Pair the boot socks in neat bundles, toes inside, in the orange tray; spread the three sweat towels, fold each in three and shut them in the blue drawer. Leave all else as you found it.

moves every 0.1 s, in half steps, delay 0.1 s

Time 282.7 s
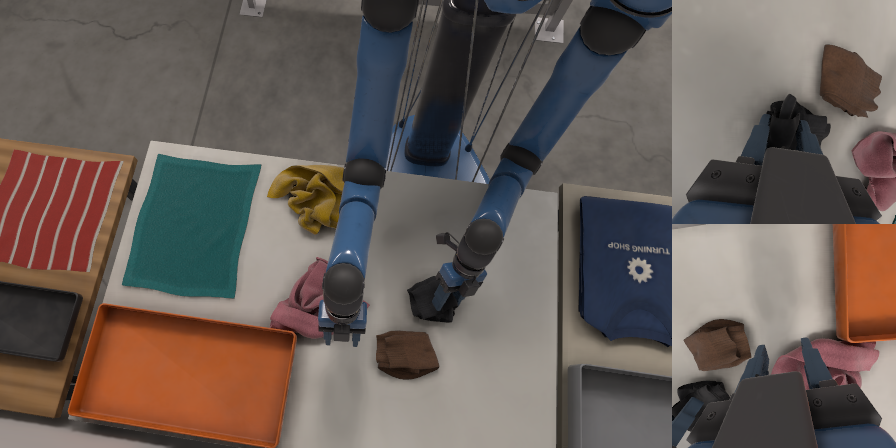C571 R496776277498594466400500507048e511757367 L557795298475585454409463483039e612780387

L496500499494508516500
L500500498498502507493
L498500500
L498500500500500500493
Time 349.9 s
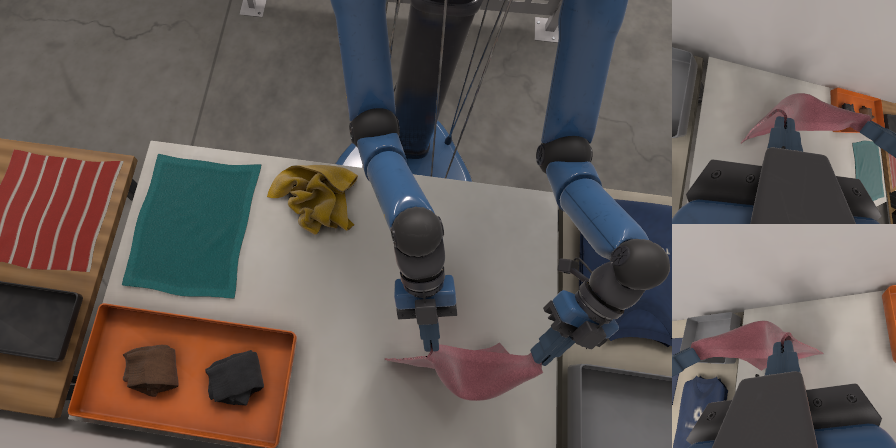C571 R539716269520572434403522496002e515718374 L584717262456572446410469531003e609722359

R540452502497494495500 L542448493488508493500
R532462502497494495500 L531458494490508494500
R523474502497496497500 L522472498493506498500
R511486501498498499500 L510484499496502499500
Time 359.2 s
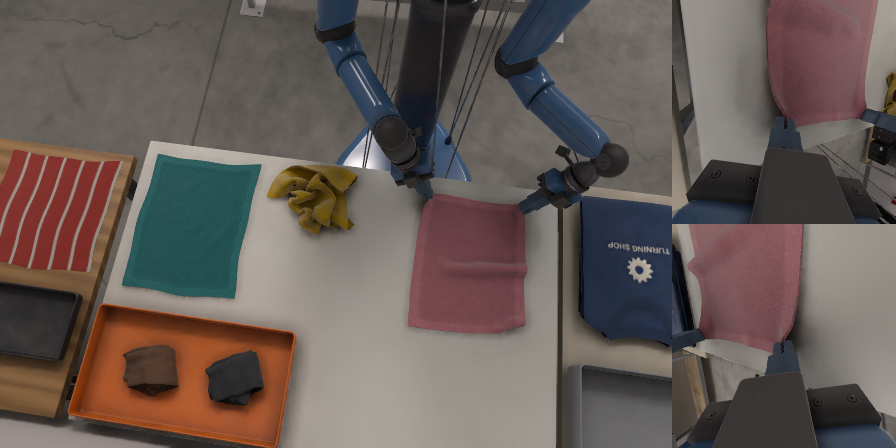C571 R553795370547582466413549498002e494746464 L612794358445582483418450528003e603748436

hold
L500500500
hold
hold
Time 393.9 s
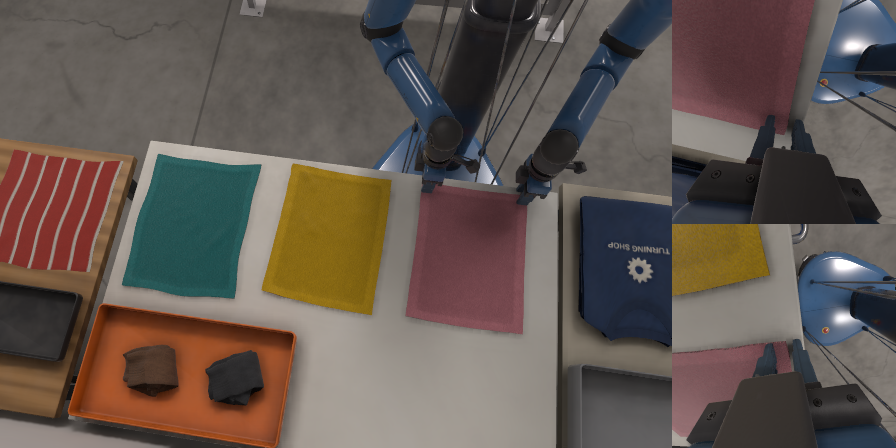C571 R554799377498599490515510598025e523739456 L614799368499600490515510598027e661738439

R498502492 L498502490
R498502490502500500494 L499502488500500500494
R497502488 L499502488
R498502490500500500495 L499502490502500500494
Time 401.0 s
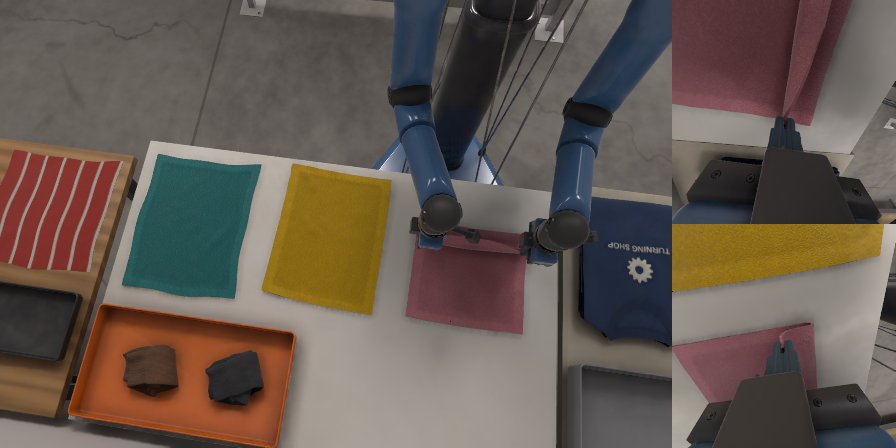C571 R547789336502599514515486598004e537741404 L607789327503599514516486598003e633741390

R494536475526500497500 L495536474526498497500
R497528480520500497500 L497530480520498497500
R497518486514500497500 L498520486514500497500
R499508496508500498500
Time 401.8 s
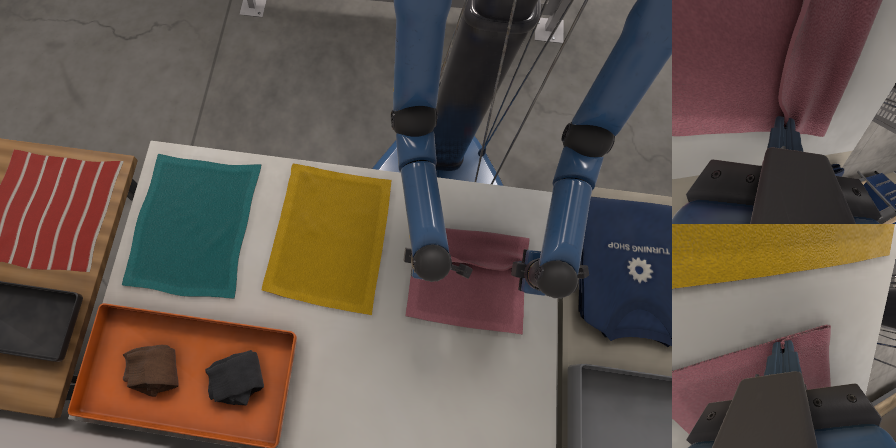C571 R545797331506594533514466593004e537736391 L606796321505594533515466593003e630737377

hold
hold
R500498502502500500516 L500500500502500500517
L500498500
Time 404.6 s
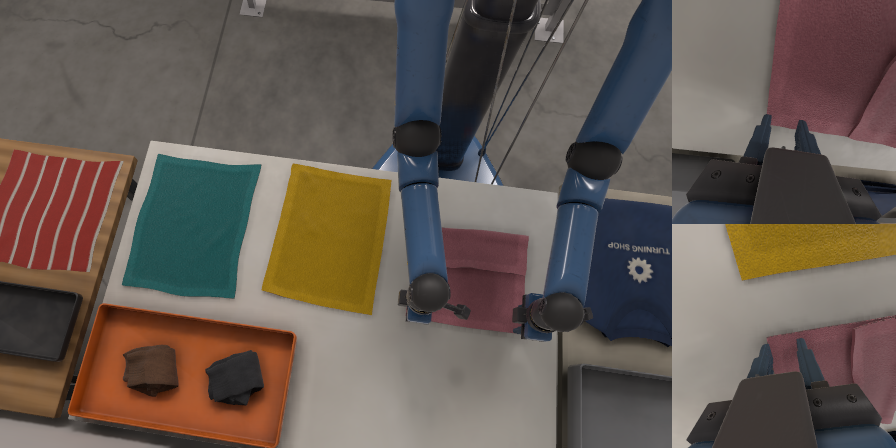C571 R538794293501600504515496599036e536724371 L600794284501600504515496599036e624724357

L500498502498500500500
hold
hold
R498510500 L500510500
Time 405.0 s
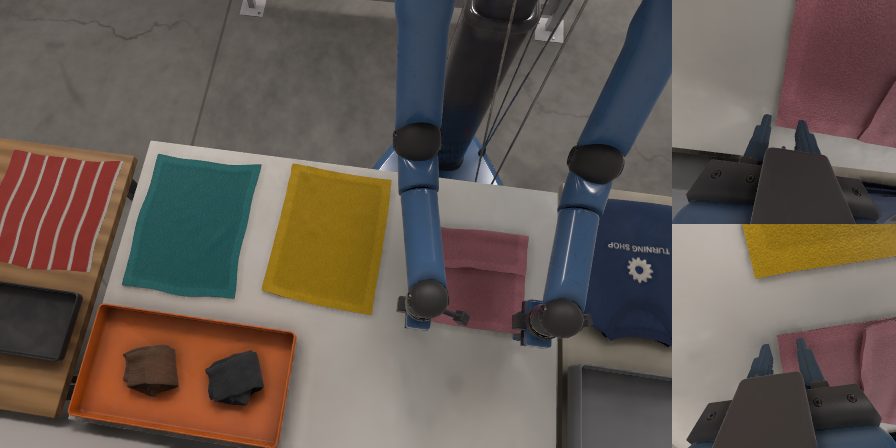C571 R538793294501600503515497599036e536724371 L600793284501600503515497599036e624725357

R498518500502502500500 L500518498502500500500
R499518502 L500518498
R499516502502500500500 L500516498502500500500
R499514502 L502512500
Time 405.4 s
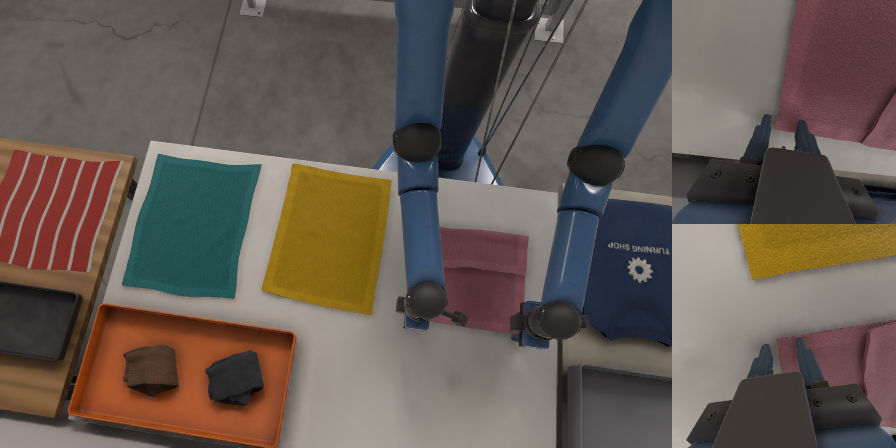C571 R538797294501600504516496599036e536724370 L600797284501600504515496599036e623723355

R500508500 L500508500
R500506502 L500508502
R500506502 L500506502
hold
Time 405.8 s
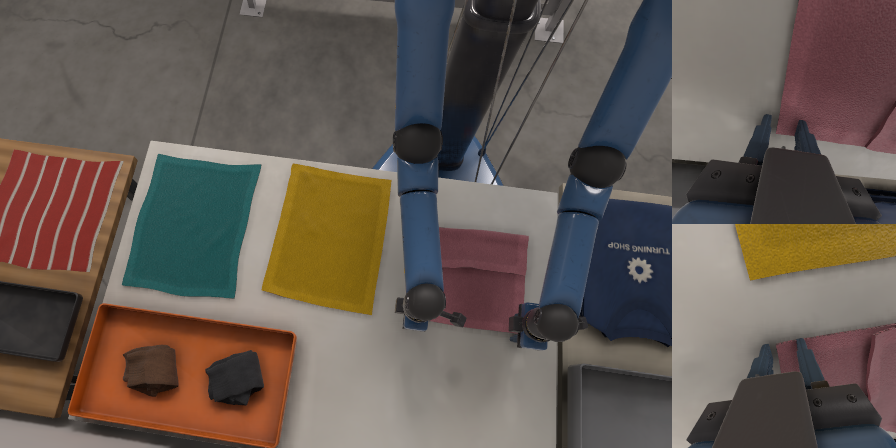C571 R538799294501600504516495599036e536723370 L600799283501600505515495599036e623722355

hold
R501504504500500500494 L501504504500500500494
R501504506 L501504506
R501504510 L501502510
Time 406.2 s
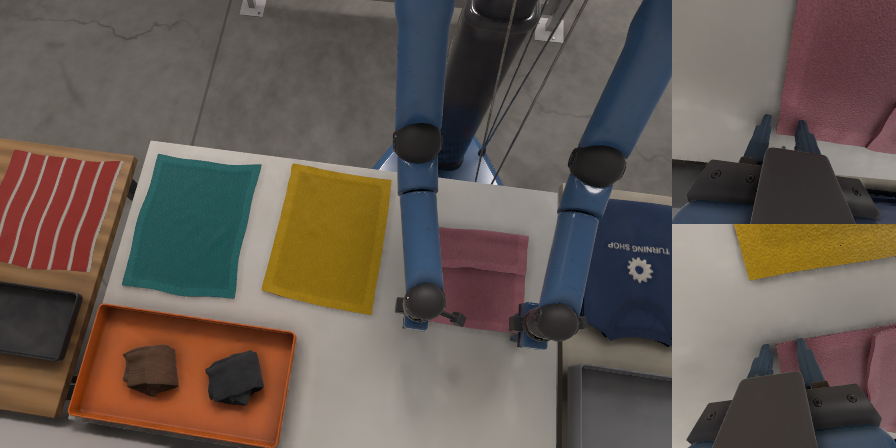C571 R538799295501600504516495599030e536724370 L600799284501600504515495599036e623723355

R501502512500500500494 L501502512
R501504512 L503502512
R501504512500500500494 L503504512
R501502512 L503502512
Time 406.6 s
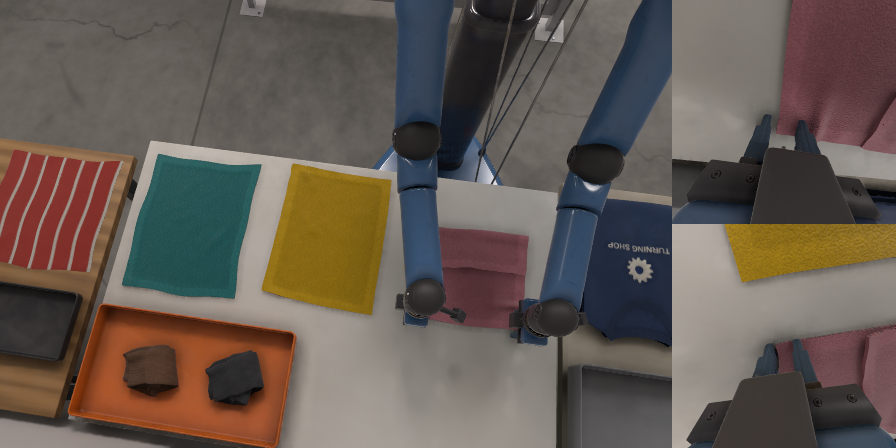C571 R538799297501600504516496599020e536726373 L600799286501600505515495599030e624725358

R503504512502500501494 L501502512500500500494
R502504508 L500502506500500500494
R501504504500500500495 L500502502502500500494
L500504502502500500494
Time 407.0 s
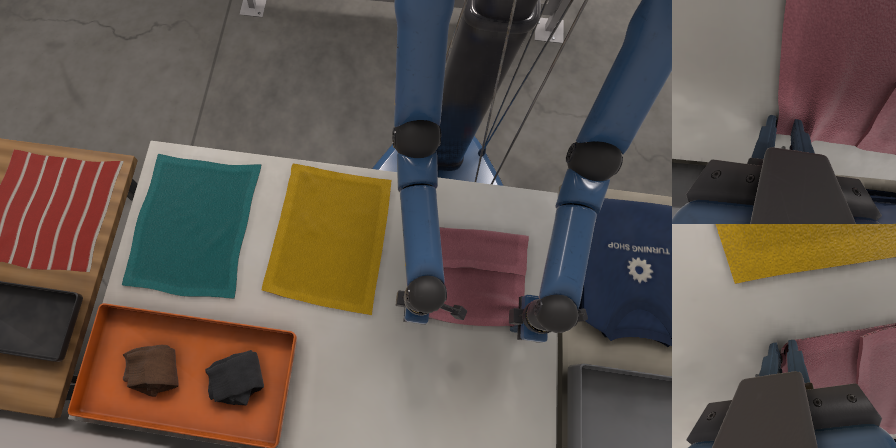C571 R538799298501600505516495599008e536727374 L600799287501600505515495599018e624726359

R500504500500500500497 L500504502500500500500
L500502500500500500494
R499504502500500500497
L502504500500500500496
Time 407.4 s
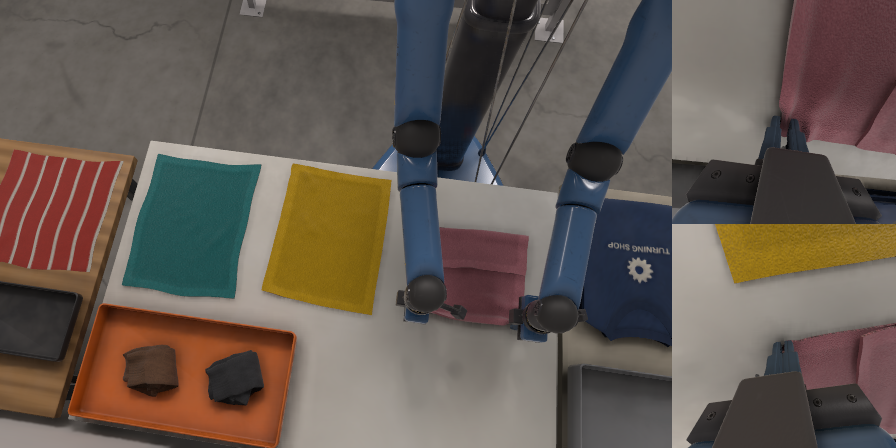C571 R538799298501600505516495599002e536727374 L600799287501600505515495599013e624726359

hold
L500504502500500500497
hold
R500504500500500502504 L500504500500500500497
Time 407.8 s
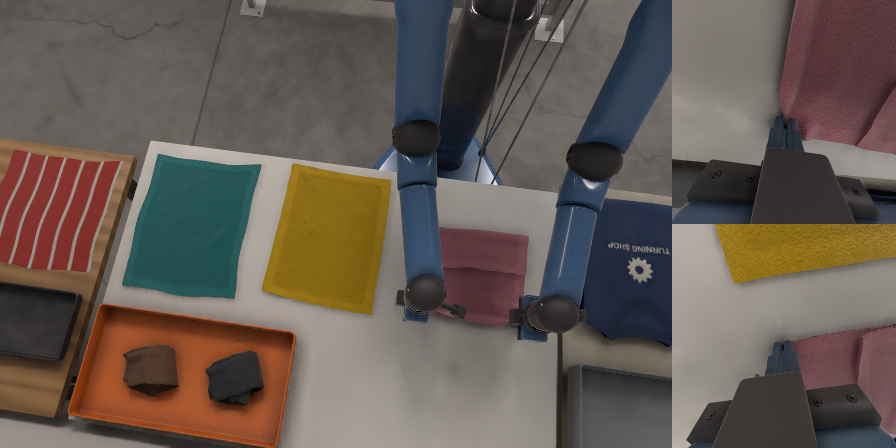C571 R538799298501600504516495599003e536727374 L600799288501600505516495599004e624726359

L500504500500500500533
L502500500
L501496498
L500490492
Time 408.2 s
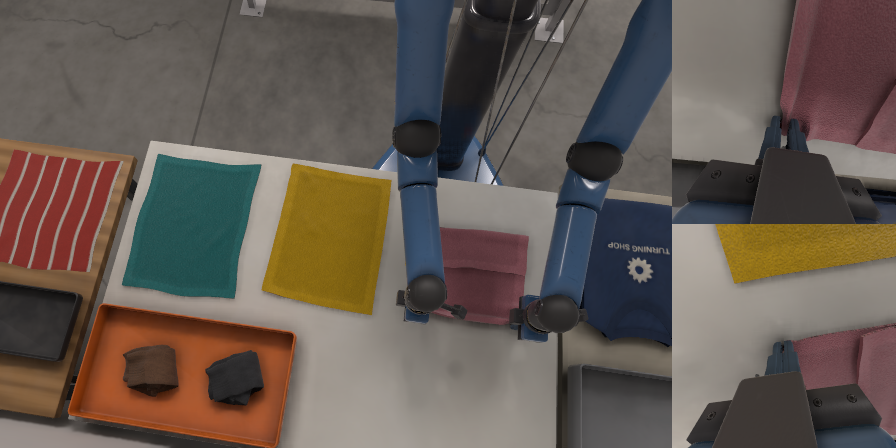C571 R538799298501600505516495599003e536727374 L600798287501600505516495599028e625726359

L497484486
L497488486
L497492488
L498496492
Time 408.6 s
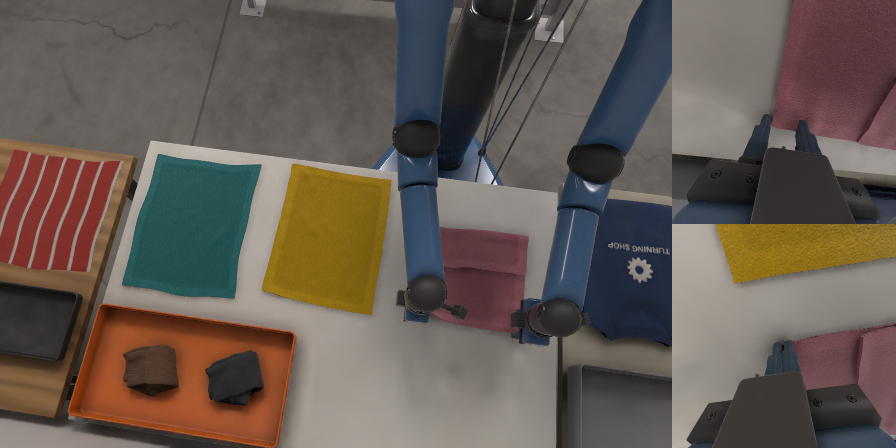C571 R538799298501600505516495599003e536727374 L600796285501600505516495599037e624724357

hold
hold
L497506497496500499500
L494514491494500500500
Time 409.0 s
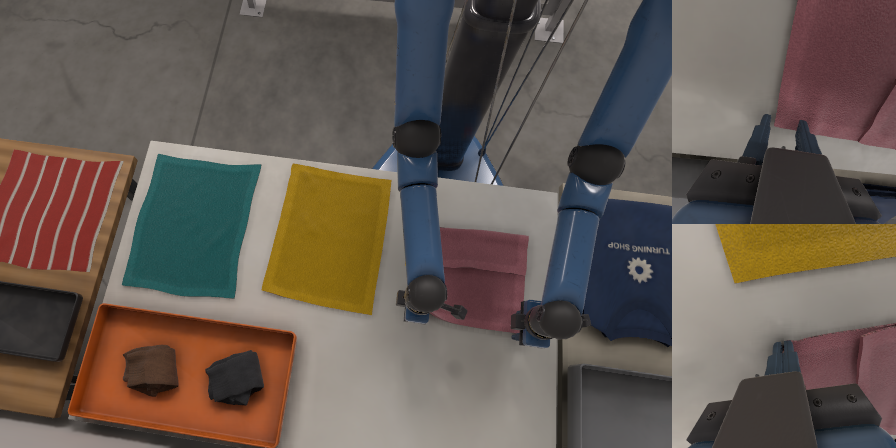C571 R538799298500600505516495599003e536727374 L599797284501600503515497599037e624724357

L495514495496500501500
L500510498
L500510500
L500508498
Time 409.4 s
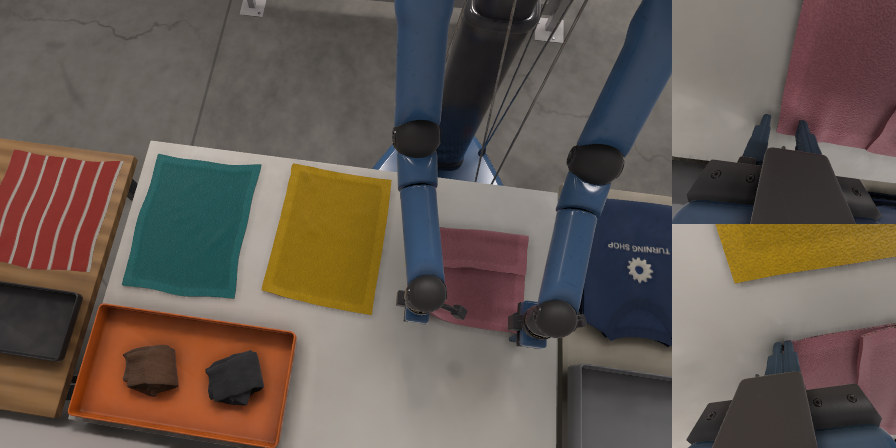C571 R538799298500600505516495599003e536727374 L599799283501600502515498599038e623724356

hold
hold
L500504502500500500494
L501504506
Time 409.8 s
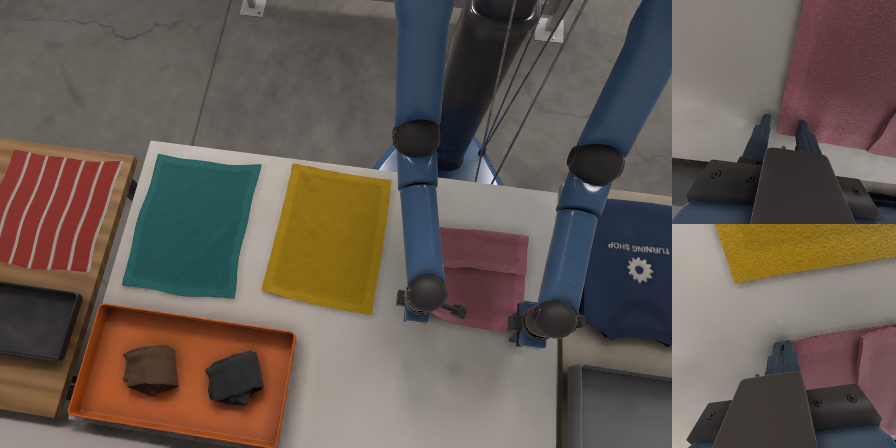C571 R538799298500600505516495599003e536727374 L599799283501600502515498599037e623724356

L502504508
L502504510500500500494
L501504512
L501504512500500500494
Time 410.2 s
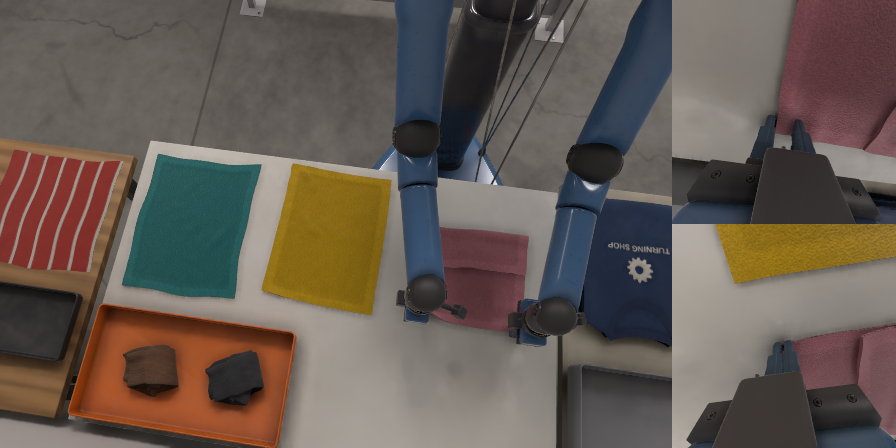C571 R538799298501600505516495599003e536727374 L599799286500600502515498599021e624725358

L503504512
L503504512500500500494
L502504510
L501504506500500500495
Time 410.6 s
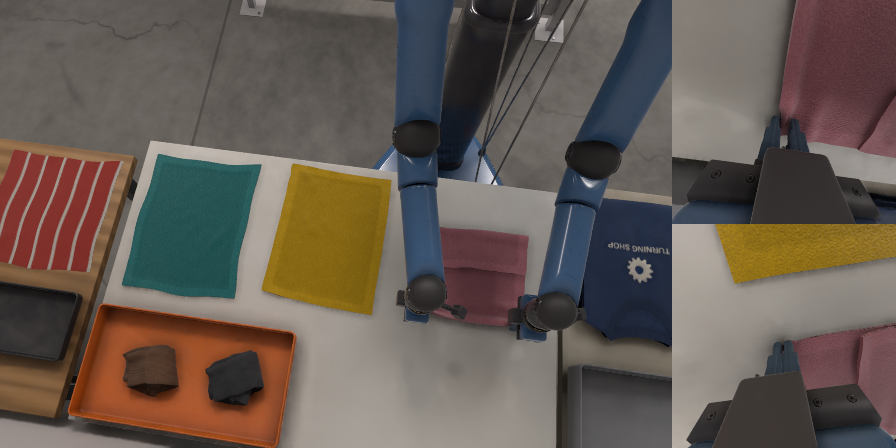C571 R538799298501600505516495599003e536727374 L600799287500600501515499599010e625727361

hold
L500504500502500500497
hold
L500504500500500500497
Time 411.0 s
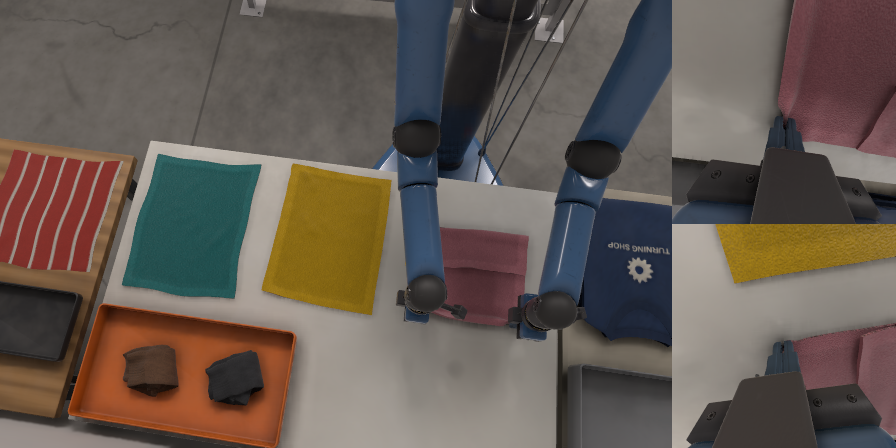C571 R538799298500600505516495599003e536727374 L600799287500600502516498599005e625727361

hold
hold
R501492506500500500490 L501494506
R503480514 L501480512
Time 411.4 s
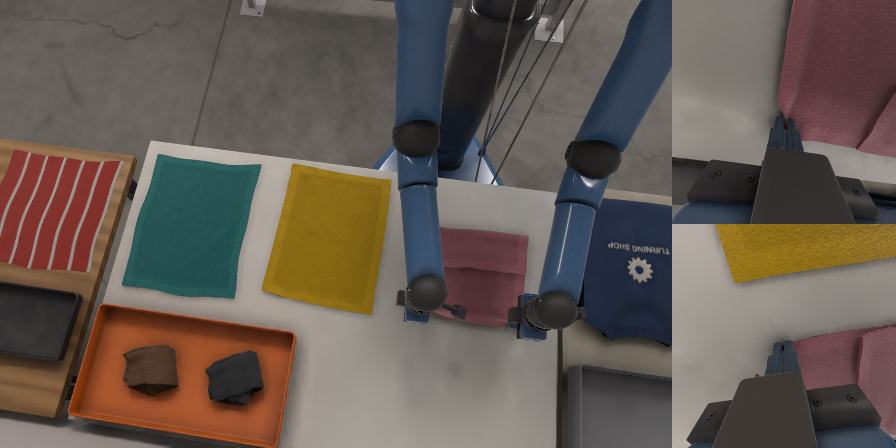C571 R539798299501600505516495599003e536727375 L600798288500600502515498599004e625728362

R505466519498500500500 L502468522
R506456525 L506456530
R508456533496500501500 L507456535498500500500
R507458535 L506458538
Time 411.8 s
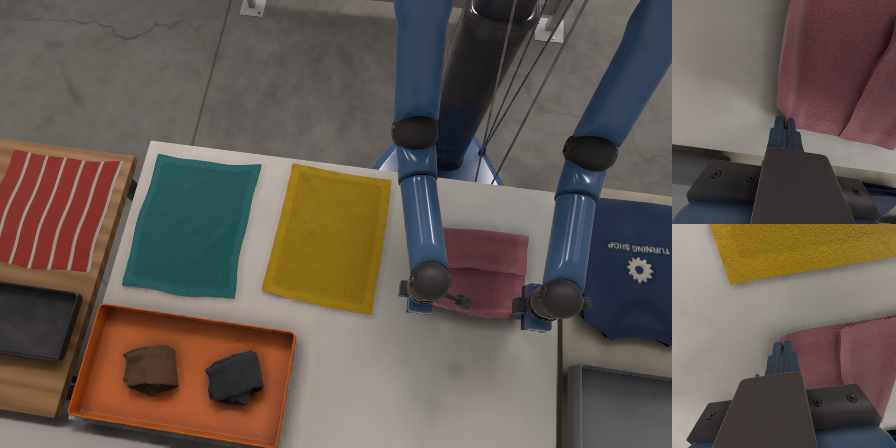C571 R540789304500600502516498599002e537732383 L601790293500600501515499599004e627732369

R507462537498500499500 L506462540
R507468537496500499500 L508468539498500500500
R508474539490500502500 L508474541492500500500
R508476541486500503500 L509476543488502501500
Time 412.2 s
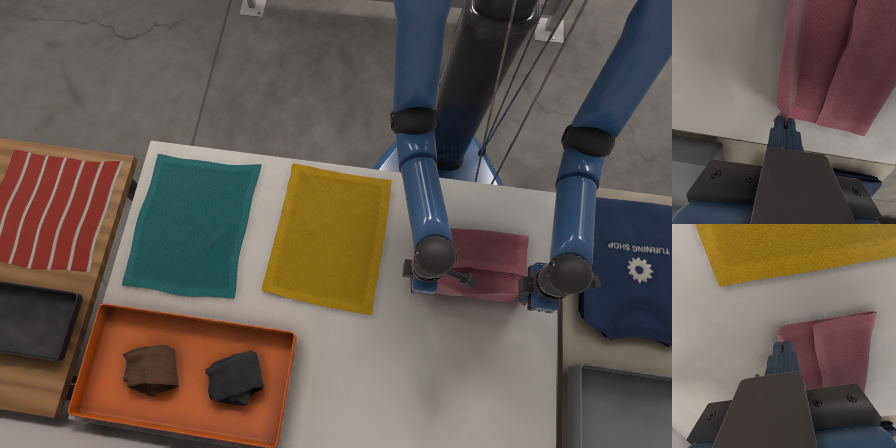C571 R542781313499600496516504599002e537737393 L602782304500600496515504599004e630737378

R509478545484500502500 L509478545486502502500
R509482545484500502500 L510482547484500502500
R509492545485500504500 L509492549482500503500
R509502543485500504500 L508502547482500503500
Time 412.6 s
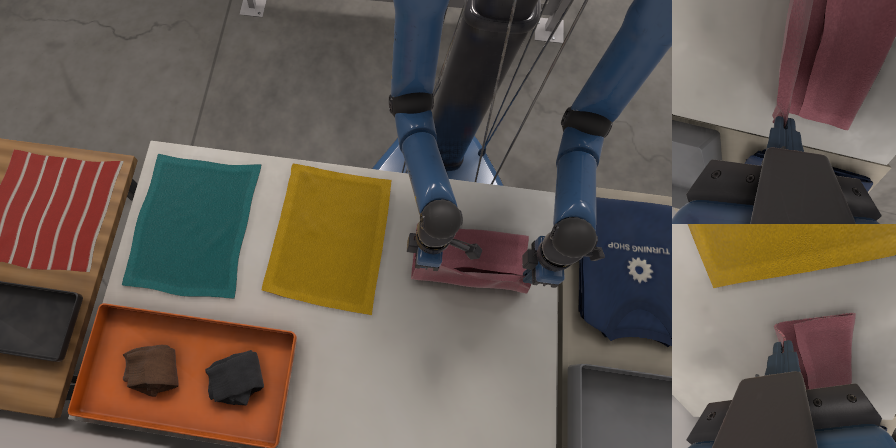C571 R544778324497599484516517597002e537742408 L604779314498599483516517597004e634742393

R509512543484500502500 L509512545485500504500
R509520543484500502500 L509518545486500503500
R508524541486500502500 L509522545486500502500
R508526539488500501500 L509526543486500502500
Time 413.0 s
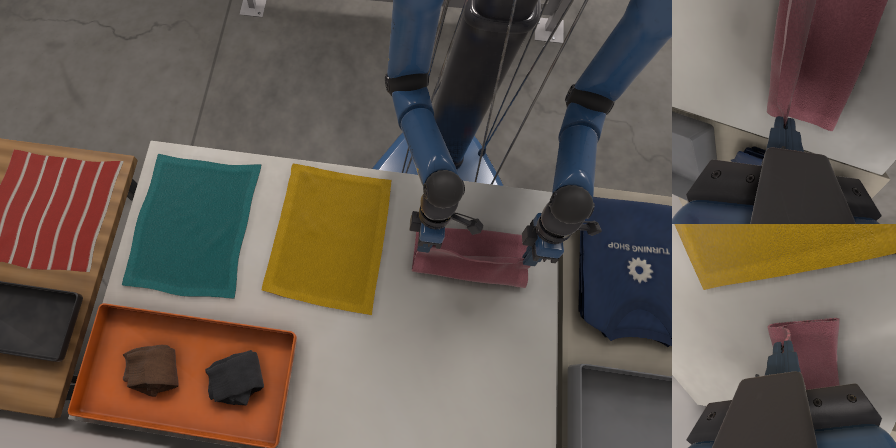C571 R545782332496596474515526595002e536744424 L606782323496596474515526595004e641744409

R507532537490500502500 L508532539490500502500
R507538533492500502500 L507538535492500502500
R506540531494500500500 L508540533494500501500
R504540530496500499500 L508540531496500501500
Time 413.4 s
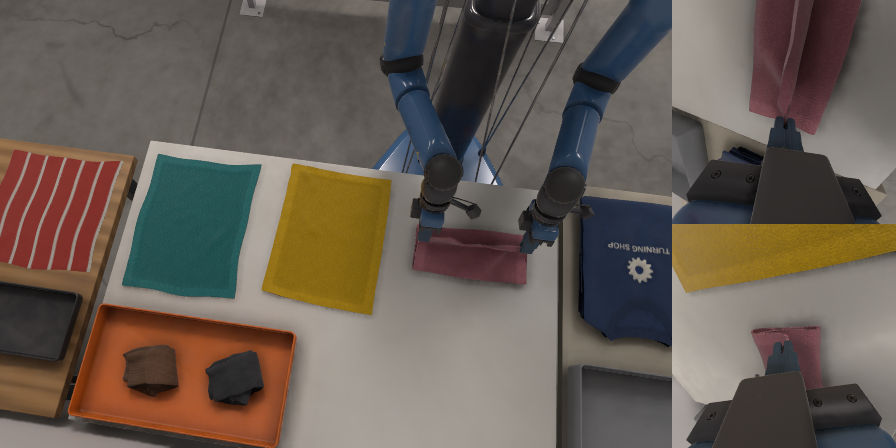C571 R547791341495595468515533593002e533744436 L608791332495595468515533593004e647744421

R502532524496500501500 L506532525496500501500
R503520518 L504520517
R502510510 L502510508
hold
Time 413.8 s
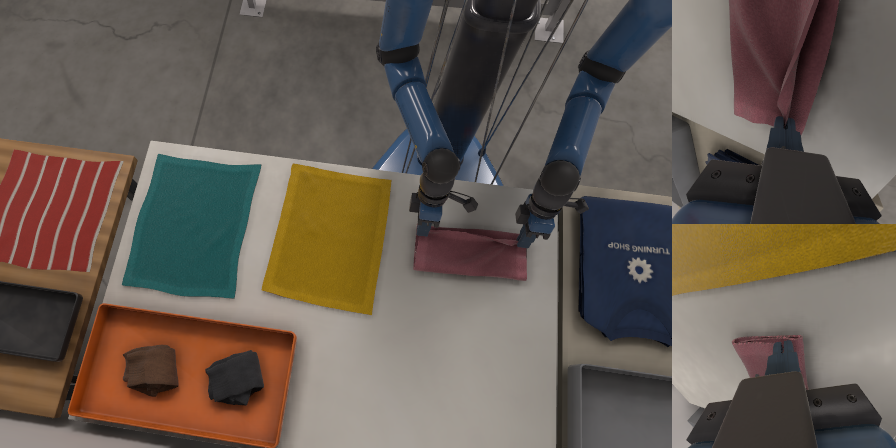C571 R548795344495594466515534593002e532743441 L609795335495594466515534593004e649743426

L500500500
hold
R500498500500500500518 L500500500500500500516
hold
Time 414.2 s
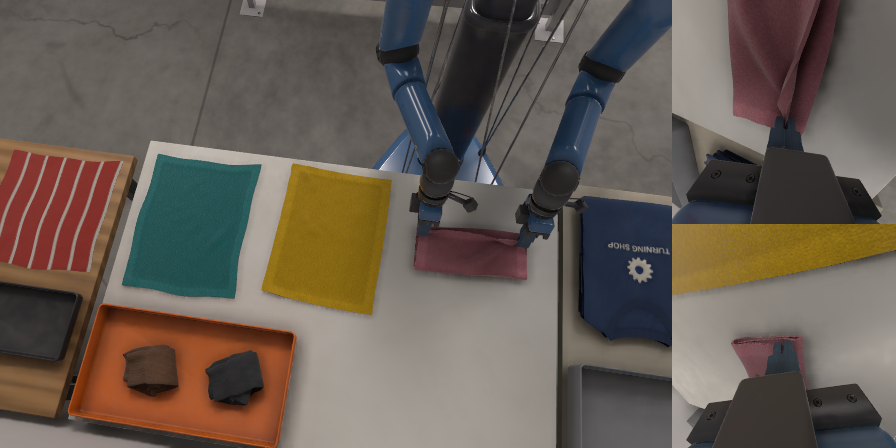C571 R548795344495594467515534593002e532743441 L609795335495594467515534593004e649743426

L500498500
hold
hold
hold
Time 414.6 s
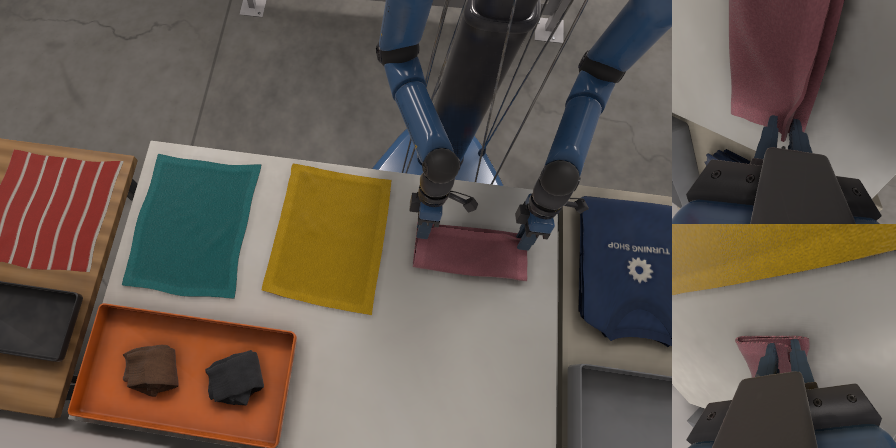C571 R548795344495594467515534593020e532743441 L609795335495594466515534593020e649743426

L500500502
R501500506506500499500 L501500506508500498500
R501500512514500498500 L503500512514500497500
R503500520518500497500 L503500520518500497500
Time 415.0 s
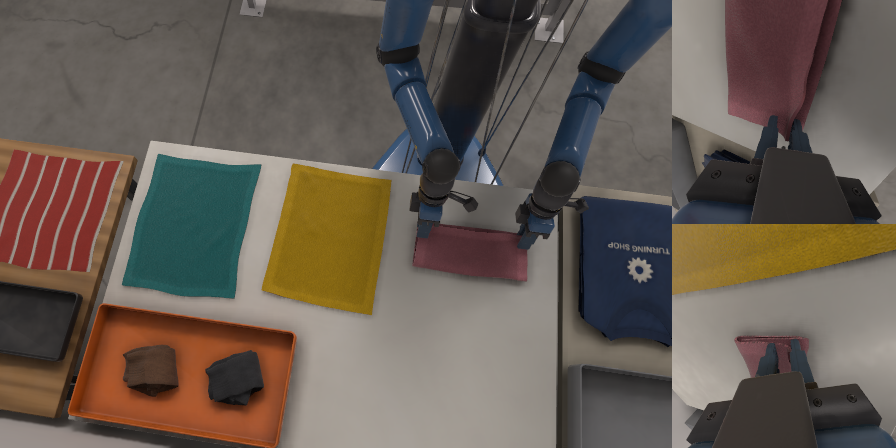C571 R548795345495596471515529594020e532743440 L609795337496596471515529595020e649743424

R505500528518500497500 L503500528518500497500
R505498534518500497500 L505498534518500497500
R505498536517500496500 L506496538518500497500
R504498524512500497500 L504496524
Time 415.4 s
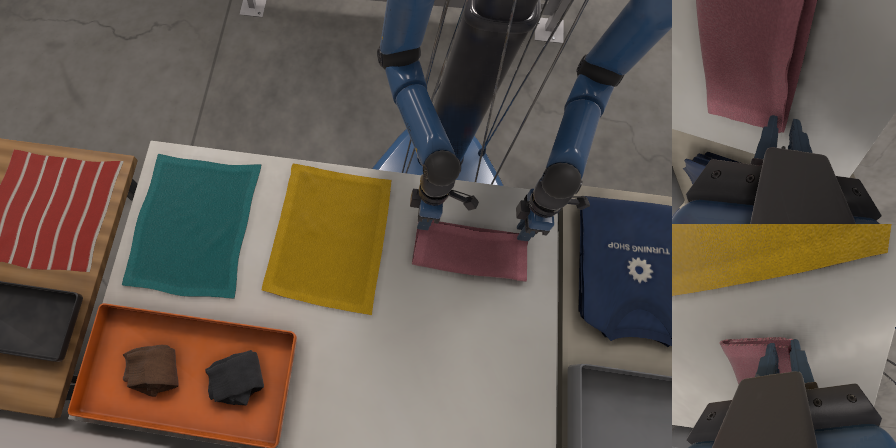C571 R549795352498599484516516597020e533744439 L610795344498599485515515598020e648743424

hold
hold
hold
R500500500
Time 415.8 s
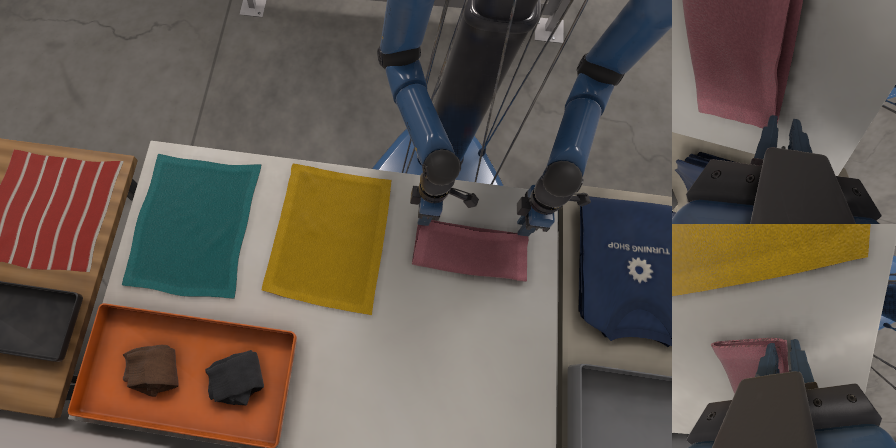C571 R549795353498599486516514598020e533744439 L611795345498599486515514598020e648743424

R501498506500500500517 L501498504502500500517
R506486530506500499500 L505486528508500498500
R508476554512500499500 L507476552512500497500
R509482568512500499500 L504484565512500499500
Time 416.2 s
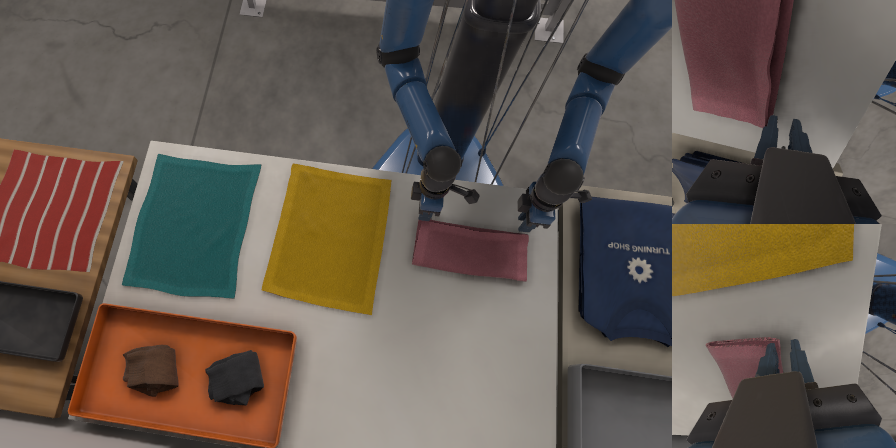C571 R550792359499600491516509598032e532743442 L611792350499600491515509598027e650743426

R511498574510500498500 L503498567510500499500
R511508574508500498500 L497506563508500498500
R509510568508500498500 L494510555508500498500
R504506540 L494508533
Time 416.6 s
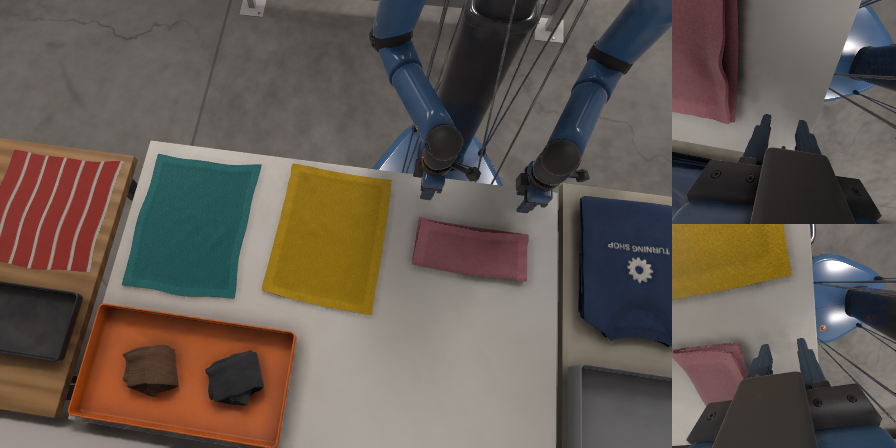C571 R552793375500600497516503599037e527741452 L611793364500600497516503599037e656741432

R501502512
hold
hold
R500500500
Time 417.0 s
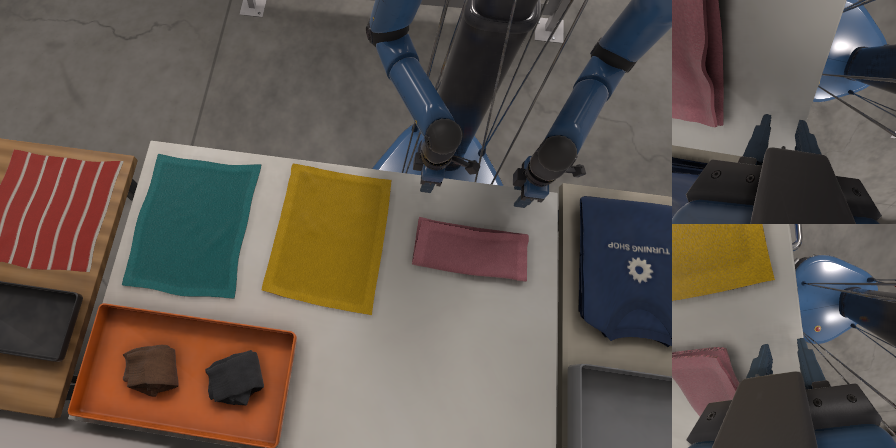C571 R552793377500600498516502599037e526740453 L611793365500600498516502599037e656741432

hold
B500498500
B500493500
B500485500
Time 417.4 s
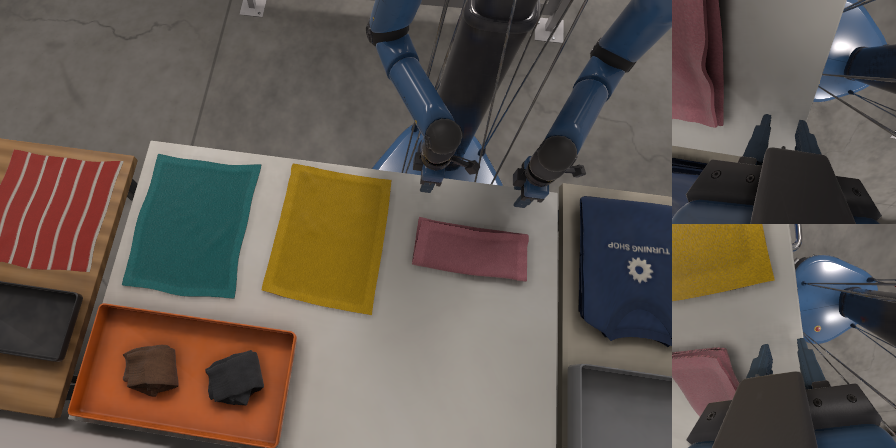C571 R551793377500600498516502599037e525740454 L609793366500600498516502599037e655741432

R496500499500500500500 B500477500
B500469500
R494502501 B500463500
B500458500
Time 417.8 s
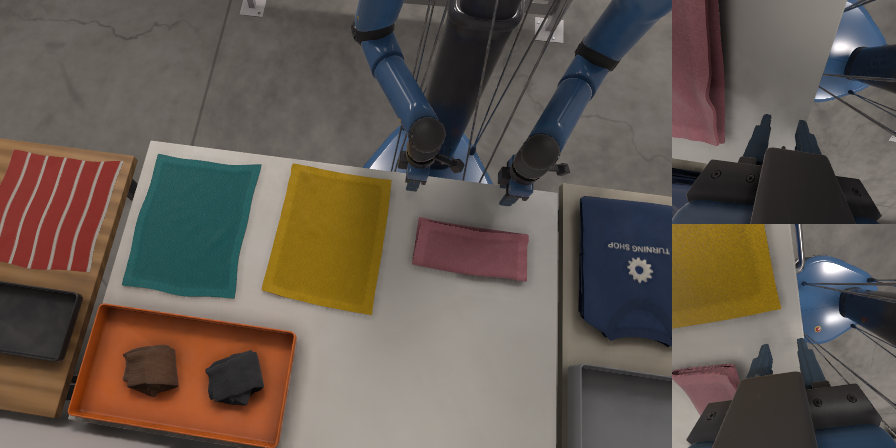C571 R539793379500600498516502599037e513740455 L597793368500600498516502599037e642741434

B500453499
B500450499
B500448500
B499446500
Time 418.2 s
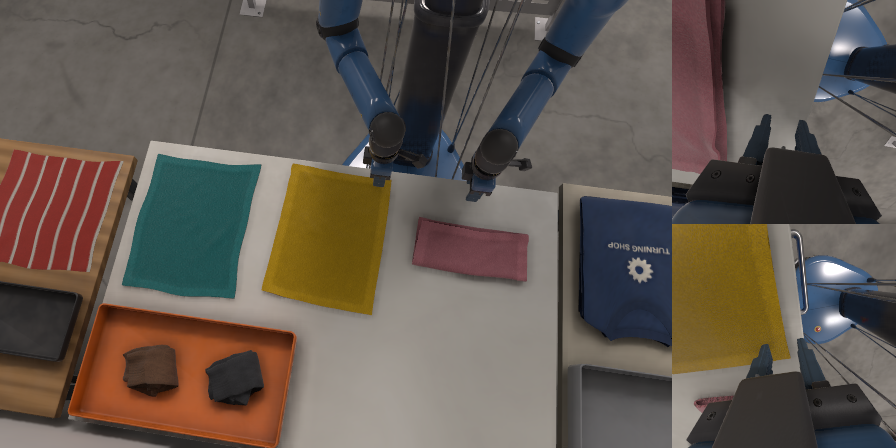C571 R514793383500600498516502599037e491740459 L572793372500600498516502599037e621741438

B499445500
B500446500
B500448500
B500451499
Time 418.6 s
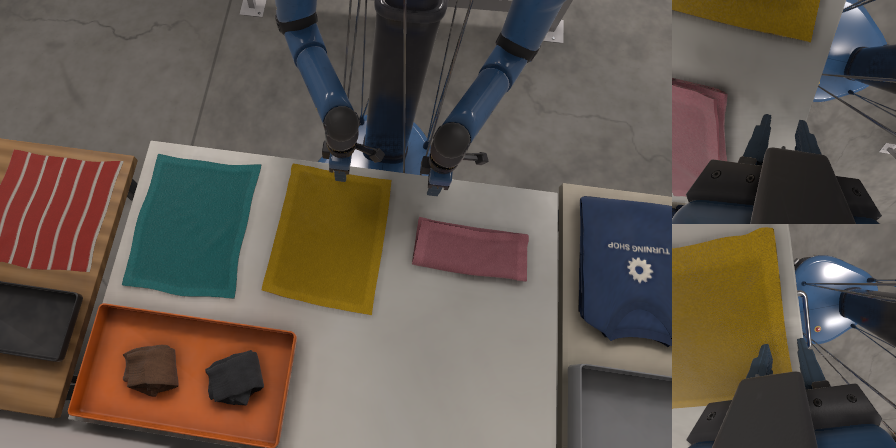C571 R489793387500600498516502599037e467740463 L548793376500600498516502599037e597741442

B500455500
B500460500
B500466500
B500472499
